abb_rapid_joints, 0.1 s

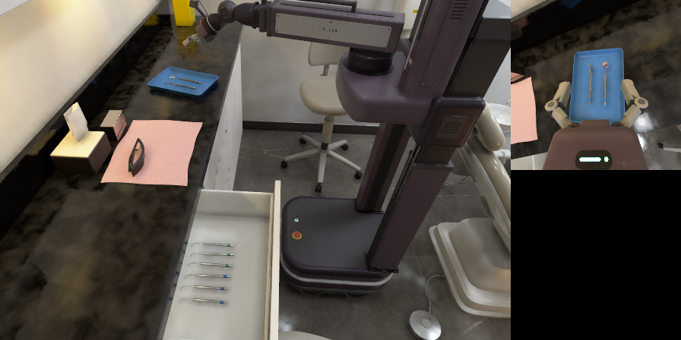R joints 16 9 8 13 -38 -4, 683 -154 429, 80 -9 -60, -23 -96 -17, 70. Torso joints 773. Camera 353 1057 914, 5 -73 -68, -100 -7 0
MoveAbsJ [16.1,8.9,7.6,13.1,-37.7,-4.5], vmax, fine, tool0;
g_MoveTo 70.0;
Set_torso [772.9];

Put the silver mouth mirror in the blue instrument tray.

Stop;
